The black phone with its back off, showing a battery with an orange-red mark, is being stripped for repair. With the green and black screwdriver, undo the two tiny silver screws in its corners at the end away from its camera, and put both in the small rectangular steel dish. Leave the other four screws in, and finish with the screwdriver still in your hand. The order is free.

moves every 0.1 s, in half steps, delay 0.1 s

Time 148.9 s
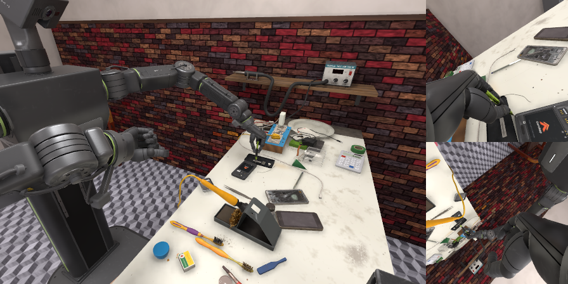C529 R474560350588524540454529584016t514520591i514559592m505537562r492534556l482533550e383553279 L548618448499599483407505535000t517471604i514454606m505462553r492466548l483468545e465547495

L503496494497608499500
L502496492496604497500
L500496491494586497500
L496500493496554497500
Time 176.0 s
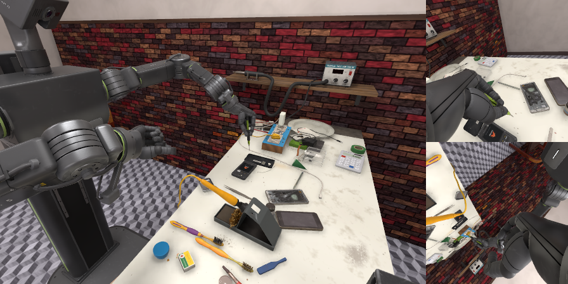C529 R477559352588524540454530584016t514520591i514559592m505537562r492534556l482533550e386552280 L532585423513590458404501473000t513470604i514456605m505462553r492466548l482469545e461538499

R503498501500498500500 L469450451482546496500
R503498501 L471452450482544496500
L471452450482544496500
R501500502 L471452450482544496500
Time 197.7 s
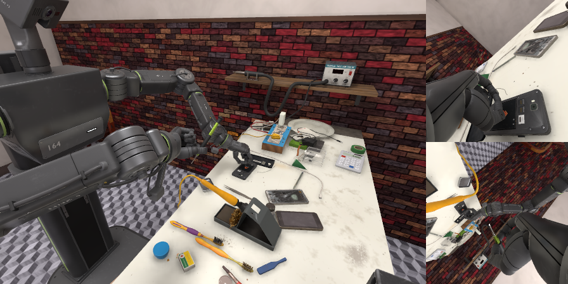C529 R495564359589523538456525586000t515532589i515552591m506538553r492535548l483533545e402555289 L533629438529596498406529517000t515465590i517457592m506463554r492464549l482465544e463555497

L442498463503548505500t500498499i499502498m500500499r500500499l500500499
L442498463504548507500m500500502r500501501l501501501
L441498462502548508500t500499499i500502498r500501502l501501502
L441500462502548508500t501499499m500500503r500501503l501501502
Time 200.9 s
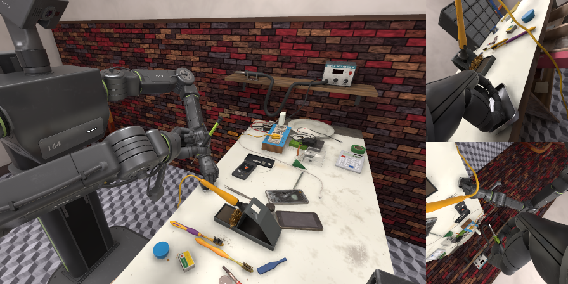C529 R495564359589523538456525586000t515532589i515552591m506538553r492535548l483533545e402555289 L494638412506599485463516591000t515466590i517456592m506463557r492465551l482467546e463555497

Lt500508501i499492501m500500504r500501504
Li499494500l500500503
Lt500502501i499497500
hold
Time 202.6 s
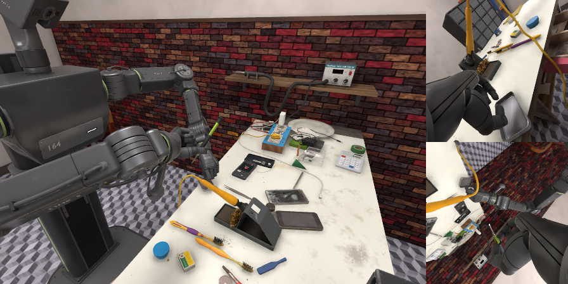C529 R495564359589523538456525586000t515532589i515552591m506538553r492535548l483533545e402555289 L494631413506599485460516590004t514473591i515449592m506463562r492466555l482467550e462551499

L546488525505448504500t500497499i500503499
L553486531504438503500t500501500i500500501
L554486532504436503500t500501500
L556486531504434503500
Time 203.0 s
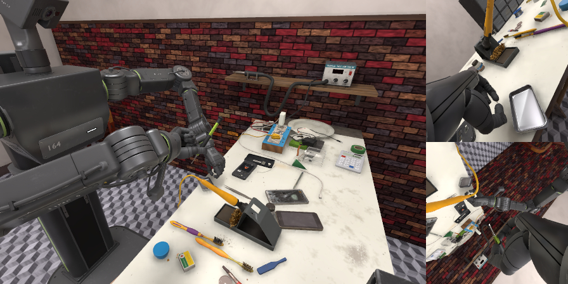C529 R495564359589523538456525586000t515532589i515552591m506538553r492535548l483533545e402555289 L501630417507599489436512576001t514471590i515451592m506463562r492466555l482467550e460553501

L555486530505434504500i500499500
L555488530505434504500
L555488530505436504500
L556490531506436503500
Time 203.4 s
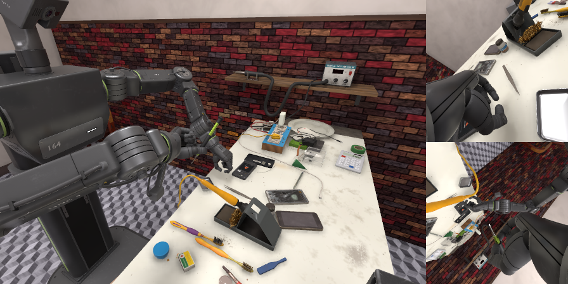C529 R495564359589523538456525586000t515532589i515552591m506538553r492535548l483533545e402555289 L511628422507600494413509548003t514472590i515450592m506463562r492466555l482467550e460554500

L557490533506436503500
L557494533506436503500e531500465
L559496534505436504500
L560500536506436506500
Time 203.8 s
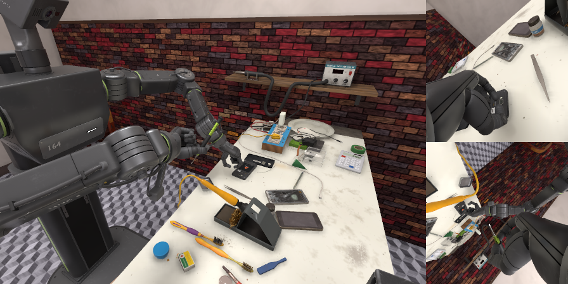C529 R495564359589523538456525586000t515532589i515552591m506538553r492535548l483533545e402555289 L519627427505600498402506519003t514472590i515450592m506463562r492466555l482467550e464554496

L562502535506434506500
L562506535506434506500
L562508535506434503500
L562510535506436503500
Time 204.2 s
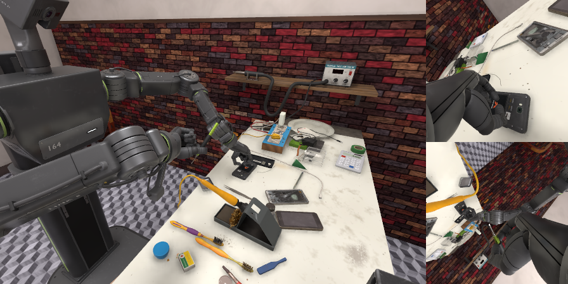C529 R495564359589523538456525586000t515532589i515552591m506538553r492535548l483533545e402555289 L531628434501600502403501478003t514472590i515450592m506463562r492466555l482467550e469555489

L562512535506436503500
L562514535506436506500e538512423
L558516532506436506500e535508417
L549516528505440504500e535502413
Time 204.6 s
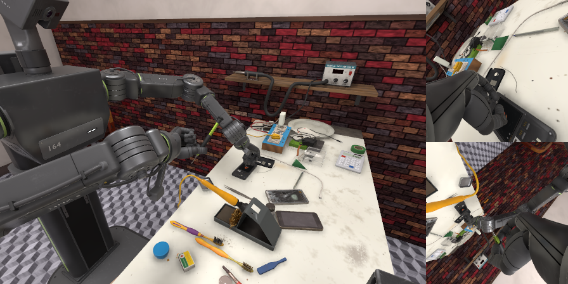C529 R495564359589523538456525586000t515532589i515552591m506538553r492535548l483533545e402555289 L541630440496600505417500444003t514472590i515449592m506463562r492466555l482467550e474558480

L539518522506446503500e529500411
L525520514505456502500e522498420
L513518507504466500500e521504430
L505512502503478501500e510502451
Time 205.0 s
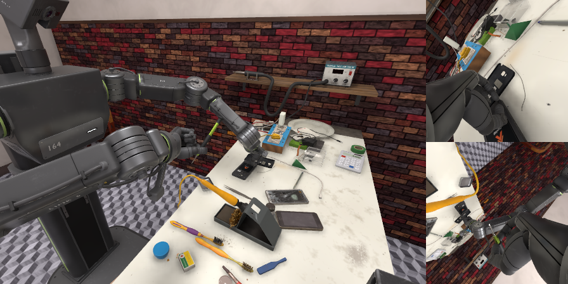C529 R495564359589523538456525586000t515532589i515552591m506538553r492535548l483533545e402555289 L547634444492600505437499422003t514472590i515449592m506463562r492466555l482467550e480558466

hold
hold
hold
hold
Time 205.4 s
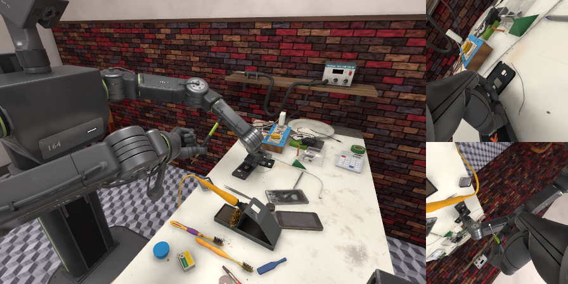C529 R495564359589523538456525586000t515532589i515552591m506538553r492535548l483533545e401555289 L548635444491599506443500418003t514472590i515449592m506463562r492466555l482467550e481558461

L495500496497500495500
L496504493494498489500
L498510492
L500514496
L499516498
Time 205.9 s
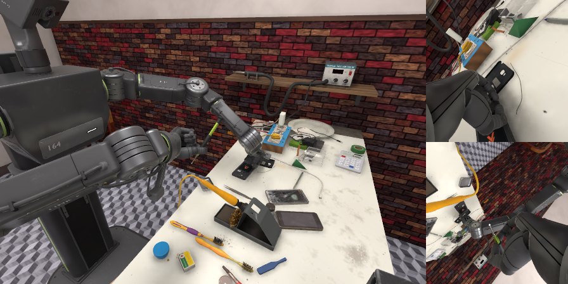C529 R495564359589523538456525586000t515532589i515552591m506538553r492535548l483533545e402555289 L548636443495600503443500418003t514472590i515449592m506463562r492466555l482467550e481558462

L497512499
L496508500
L492502502
L491500505
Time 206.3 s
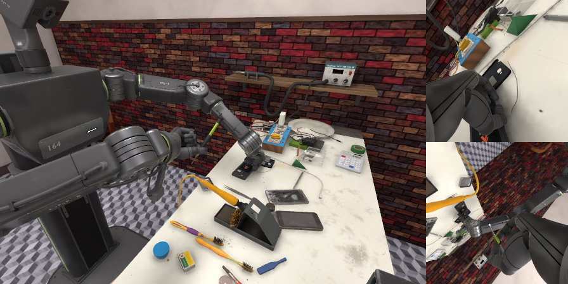C529 R495564359589523538456525586000t515532589i515552591m506538553r492535548l483533545e402555289 L548639443496600503443500418003t514472590i515449592m506463562r492466555l482467550e481560461

L491498505
L491498505
L491498505
Lt500499500
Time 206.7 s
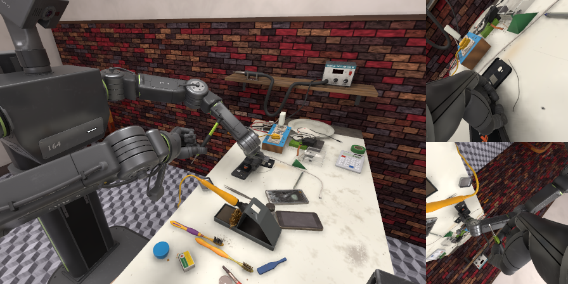C529 R495564359589523538456525586000t515532589i515552591m506538553r492535548l483533545e402555289 L547639443496600503443500418003t515472590i515449592m506463562r492466555l482467550e480559462

hold
L497498499
L501498497
L501500497
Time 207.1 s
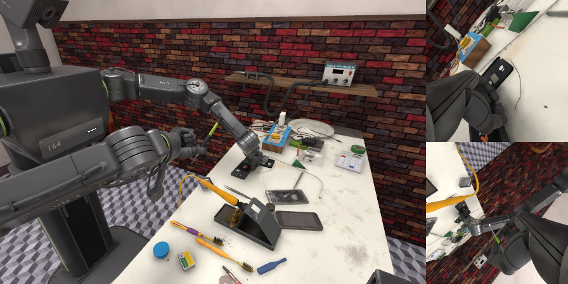C529 R495564359589523538456525586000t515532589i515552591m506538553r492535548l483533545e402555289 L547639444496600503443500418002t515471590i515449592m506463562r492466555l482467550e480559463

hold
L497500499
Lt500501500
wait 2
Lt500495500i500505500
Lt500495500
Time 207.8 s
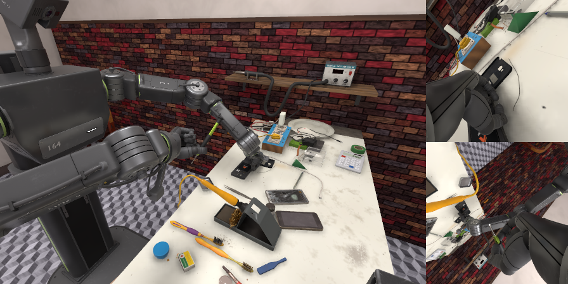C529 R495564359589523538456525586000t515532589i515552591m506538553r492535548l483533545e402555289 L547639443496600503443500418003t515472590i515450592m506463562r492466555l482467550e480560462

Li501505500
Lt500497500i501505500
Lt500497500
Lt500496500i500501500
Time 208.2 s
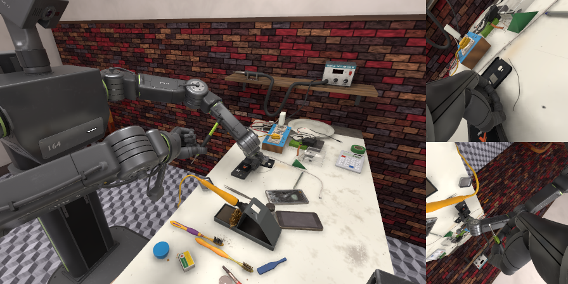C529 R495564359589523538456525586000t515532589i515552591m506538553r492535548l483533545e402555289 L547639443496600503443500418000t515467591i516456591m506463562r492466555l482467550e480560462

Lt500499499i500501499
Lt500497497i500504497m500500497r500500498l501500498
hold
Lt501496498r500500497
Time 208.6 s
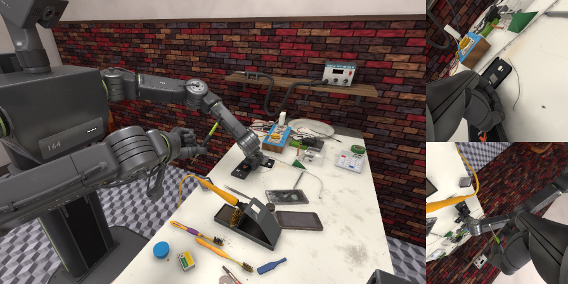C529 R495564358589523538456525586000t515532589i515552591m506538553r492535548l483533545e402555289 L547639443496600503443500418000t514466591i516456591m506463561r492466555l482467550e480560462

Lm500500497l500500498
Li501504499r500500498
Li501504498m500500497r500500498l500500498
Lm500500497r500500498l500500498
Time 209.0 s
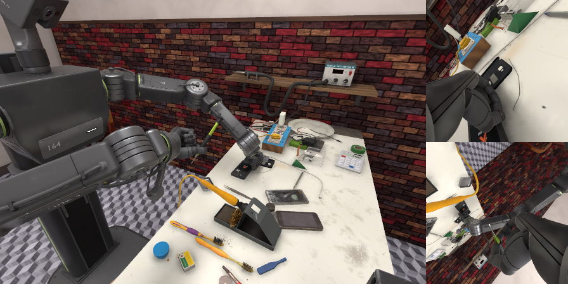C529 R495563359589523538456525586000t515532589i515552591m506538553r492535548l483533545e402555289 L547639443496600503443500418000t515466590i516456591m506463557r492466552l482467547e480559462

L498500501r500500498
Lr500499498l500499498
hold
L498496501
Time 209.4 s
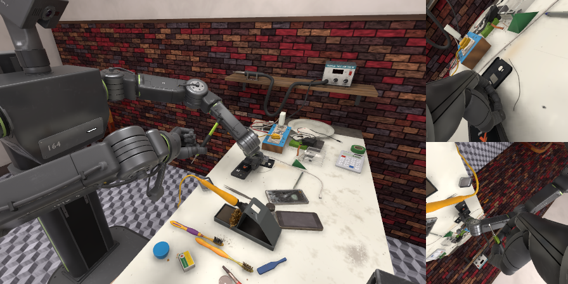C529 R495564359589523538456525586000t515532589i515552591m506538553r492535548l483533545e402555289 L547639443496600503443500418000t515466590i516457591m506463555r492466550l482467545e480559462

L498492501
L498484501r499499499
L497478499t500498499i500503499r499499500
L497474499m500500501l500500501
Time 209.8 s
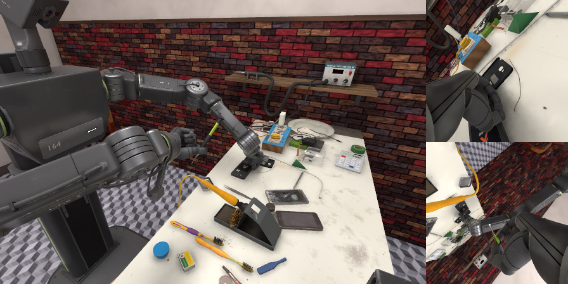C529 R495564359589523538456525586000t515532589i515552591m506538553r492535548l483533545e402555289 L547638443496600503443500418000t515466590i516457591m506463555r492465549l482466544e480559463

L497474499m500500502r500500502
Ll500500502
L497488499
hold
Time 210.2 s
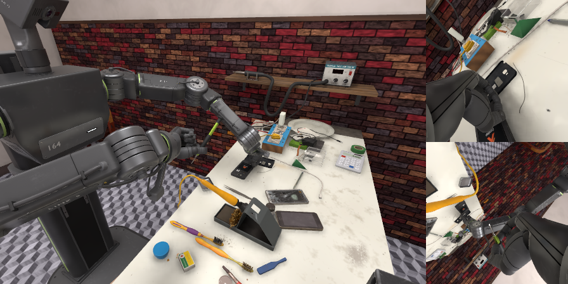C529 R495564359589523538456525586000t515532589i515552591m506538553r492535548l483533545e402555289 L547635443496600503443500418000t515466590i516457592m506463556r491465550l482466545e480557464

L497496499
hold
hold
L488492495499510498500
L477486487499524498500
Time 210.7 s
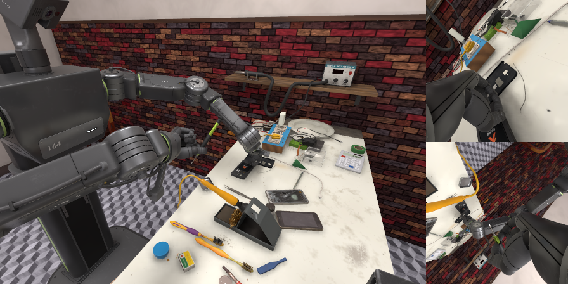C529 R495564359589523538456525586000t515532589i515552591m506538553r492535548l483533545e402555289 L547634443496600503443500418000t515466590i516457592m506463556r491465550l482466546e480557464

L462478480498540496500
L452476474498552496500
L445478470498558496500e479470562
L444482469498562496500
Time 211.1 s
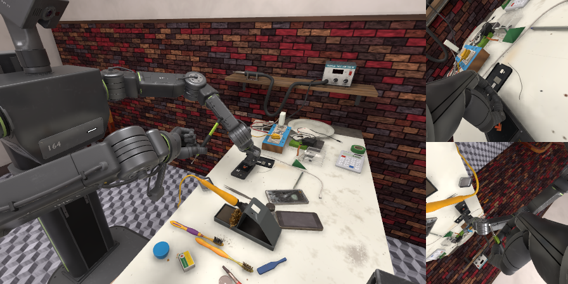C529 R495564359589523538456525586000t515532589i515552591m506538553r492535548l483533545e402555289 L541631440499600503427501432000t515466590i516457592m506463556r491465550l482466546e478554472

L444486469496562497500t501497499i501504498
L444492471496564497500i501504497l501500499
L445494470496562497500t501496498m500500499r500500499
L444498471498564496500i501505497r500500498
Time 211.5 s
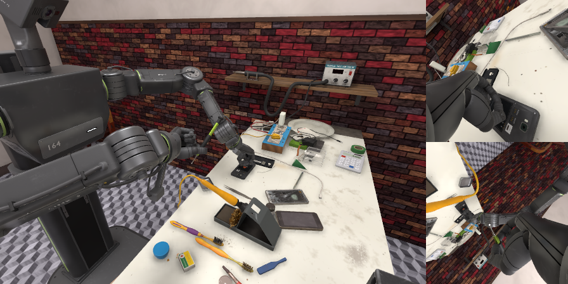C529 R495564359589523538456525586000t515532589i515552591m506538553r492535548l483533545e402555289 L533629435501600502408502462000t515467591i516457592m506463556r491465550l482466546e474551481

L445498470498564496500t500495498m500500498l500500499
L445498470498564496500
L445498470496562497500r500499499
L445500470496562497500i500504497e477496533
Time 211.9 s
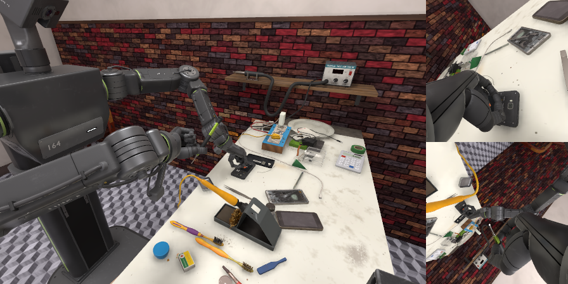C529 R495564359589523538456525586000t515532589i515552591m506538553r492535548l483533545e402555289 L525629430504600500400504497000t515466591i517457592m506463554r492465549l482466544e470550489

L446500472496562497500t501495497e478492530
L446500472497564495500
L446498472497564495500
L445500470498564496500
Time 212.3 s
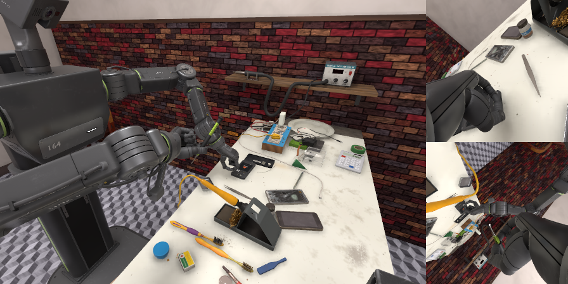C529 R495563359589523538456525586000t515532589i515552591m506538553r492535548l483533545e402555289 L516629425506600497405506531000t514466591i516457592m506463554r492464548l482466544e466550495

L445500470498562496500
L445502470496562497500
L444504469496562497500e490506510
L443506467496562497500e494508506
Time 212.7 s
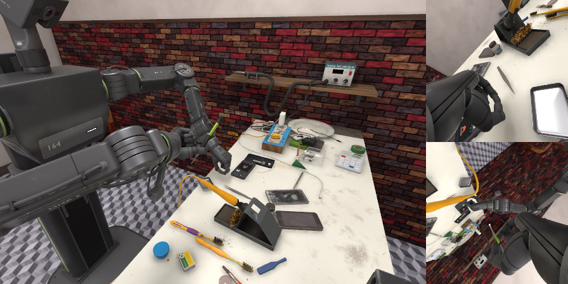C529 R495564359589523538456525586000t515532589i515552591m506538553r492535548l483533545e402555289 L507630420506600494422509562000t514466591i516457592m506463554r492464548l482466544e463550498

L443512467498560496500
L444516469498554496500
L451518472498544496500e509506491
L458518477497534499500e509508491
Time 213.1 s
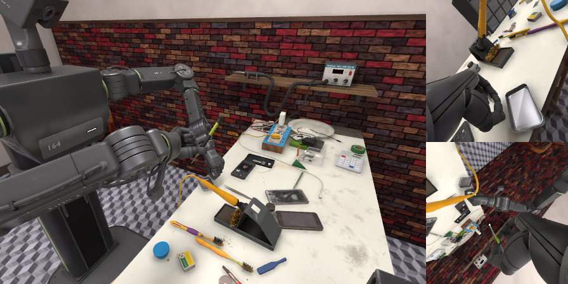C529 R495563359589523538456525586000t515532589i515552591m506538553r492535548l483533545e402555289 L499631416506599491444511582000t514466591i516457592m506463554r492464548l482466544e462551499

L472512486497522499500t501496498i501504498e507506492
L485506492t500497498i500503498m500500501r500500501
Lr500501501l500500501
Lm500500502r500501502
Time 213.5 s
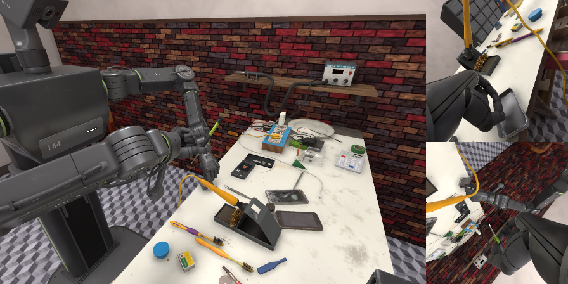C529 R495563359589523538456525586000t515532589i515552591m506538553r492535548l483533545e402555289 L494634413505599489458512590000t514466591i516457592m506463555r492464549l482466544e463552498

hold
hold
L499508498
L498518496l501500501
L498522496
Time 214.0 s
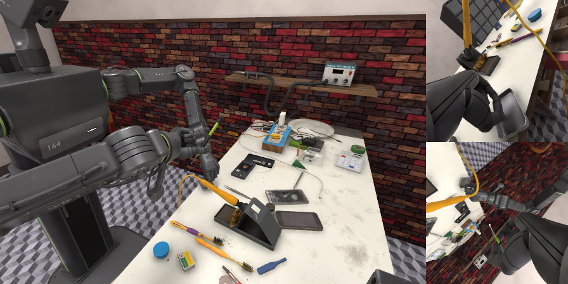C529 R495564359589523538456525586000t515532589i515552591m506538553r492535548l483533545e402555289 L494634413505599489458512590000t514466591i516457592m506463556r492465550l482466545e463552497

L497520499
L498514501m499500501
L498510501
hold
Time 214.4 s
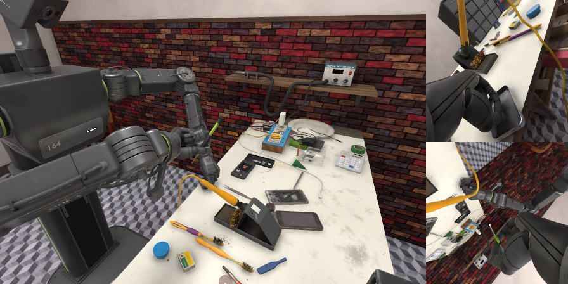C529 R495564359589523538456525586000t515532589i515552591m506538553r492535548l483533545e402555289 L494637412505599489458512590000t514466590i516457592m506463556r492465551l482466546e464554496

Lt501497499
hold
hold
Lt500498499i500502499
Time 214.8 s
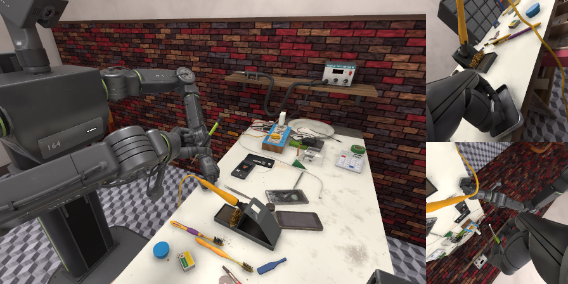C529 R495563359589523538456525586000t515532589i515552591m506538553r492535548l483533545e402555289 L494638412505599489458512590000t514466590i516457591m505463557r492465551l482466546e464554496

Lt499500500i500501500
Lt500501500i500499500
Lt500502500i500498500
Lt500503500i499497500
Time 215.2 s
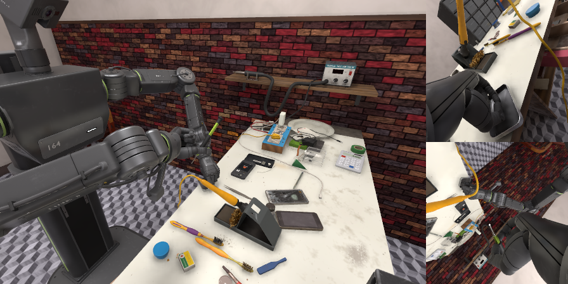C529 R495564359589523538456525586000t515532589i515552591m506538553r492535548l483533545e402555289 L494638412505599489458512590000t514467590i516457592m505463557r492465551l482466546e464554496

Lt500504500i499495500
Lt500506500i499494500m500500502r500500502l500500501
Lm500501503
Lm500501503r500500503l500500501
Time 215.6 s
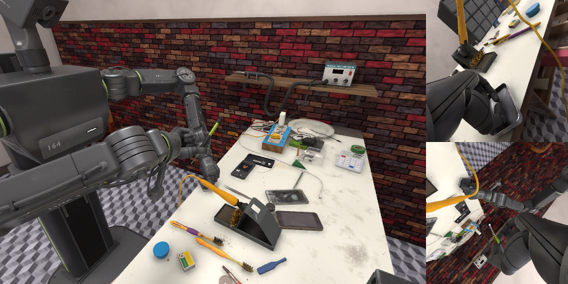C529 R495564359589523538456525586000t515532589i515552591m506538553r492535548l483533545e402555289 L494638412505599489458512590001t514471590i515452591m505463558r492465551l482466546e464554496

Lt501502501i500498501m500500503l500500501
Lt501502501i500498501l500500501
Lt501503501i500497501r500500501l500500501
L497494499i499497501m500500501l500500501
L497486499t500503501
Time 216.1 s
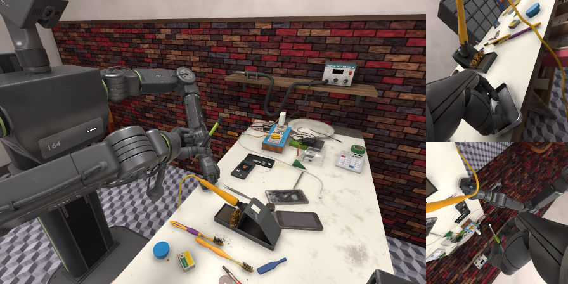C529 R495564359589523538456525586000t515532589i515552591m506538553r492535548l483533545e402555289 L494638412505599489458512590003t515472590i515450591m505464562r492465554l482466548e464554496

L497472499t500503501r500501501
L497458499t499500500i500501500l500501501
L496460500t500498500
L497472499
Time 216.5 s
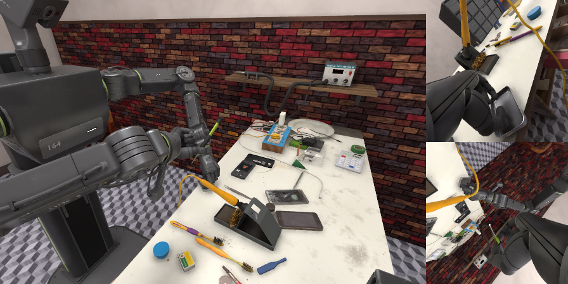C529 R495564359589523538456525586000t515532589i515552591m506538553r492535548l483533545e402555289 L494635412505599489458512590007t515475591i515448592m505464562r492466555l482466549e463552497

L497486499t500498500
hold
hold
hold
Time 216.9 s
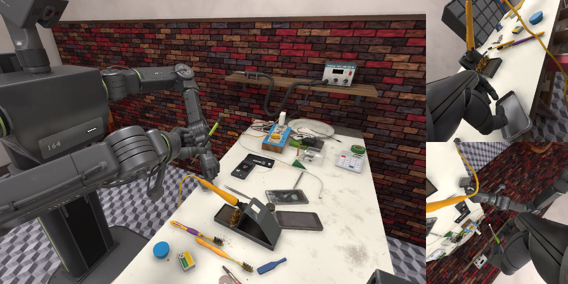C529 R495564359589523538456525586000t515532589i515552591m506538553r492535548l483533545e402555289 L494631412505599489458512590004t515473591i515448592m505464562r492466555l482467550e462550498

L507498510500488500500t500498500i500502500
L518496520501476502500t500499499i500503499
L531494536502460504500t501494496i502508496m500500498r500500498l501500499
L540492544502448504500t500499499i500502499m500499500r500500501l501500501
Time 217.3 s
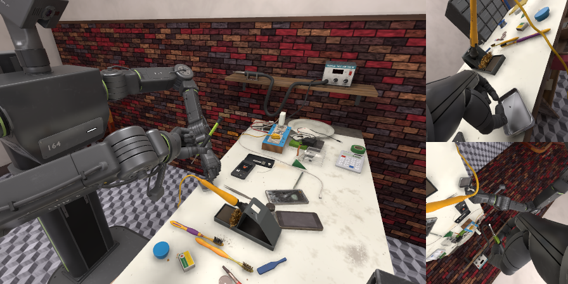C529 R495564359589523538456525586000t515532589i515552591m506538553r492535548l483533545e402555289 L496631414505599489451512586002t515471590i515450592m505464562r492466555l482467549e462551499

L545490550502440504500t501496498i501504498m500500499r500500499l500500499
L549488553502436504500t499502502i499497502m500500501r500500501l500500501
L549488553502436504500m500500501
L550490555502436504500
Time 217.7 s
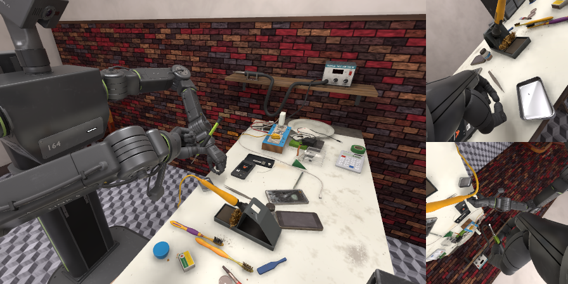C529 R495564359589523538456525586000t515532589i515552591m506538553r492535548l483533545e402555289 L503630421505600492429509569000t515468589i516454590m505464561r492466555l482467549e458552502

L550492555502436504500t500501501
L550492555502436504500i500499500
L551494557502434504500
L551496557502436504500
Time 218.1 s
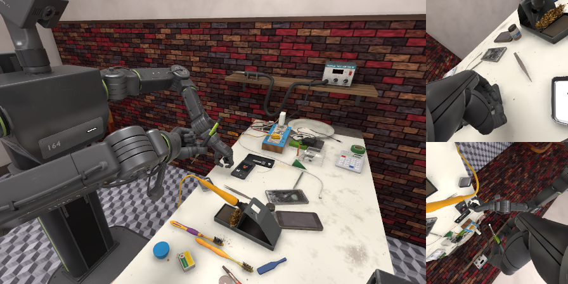C529 R495564359589523538456525586000t515532589i515552591m506538553r492535548l483533545e402555289 L512629432505600495407506535001t514471591i515451592m505463562r492466555l482467550e457552503

L552500558502436504500
L554502557502436504500
L554504557502436504500
L554504557503436505500e529502470
